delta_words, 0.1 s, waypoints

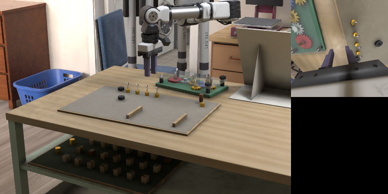R 16 521 1826, 1 100 0, -52 0 -85, 37. Base. Camera 604, 0 32 95, 100 1 0

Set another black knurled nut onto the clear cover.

R left 110 down 10 near 5 tipaway 0 B500500500
